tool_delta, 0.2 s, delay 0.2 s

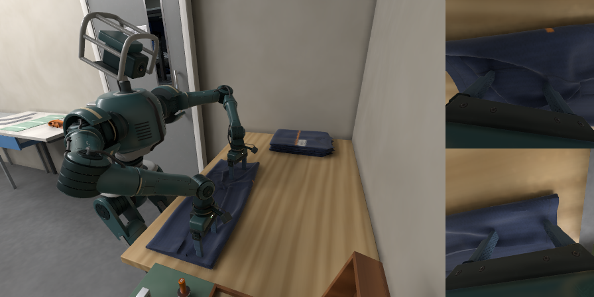R -86 577 568, -1 100 0, -38 0 -93, 95. L 42 575 1000, -1 100 1, -59 0 -81, 100. Base. Camera 1402, -2 40 91, 100 6 0

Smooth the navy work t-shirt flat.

R508500502500500500500 L507492502500500500497 B500500500
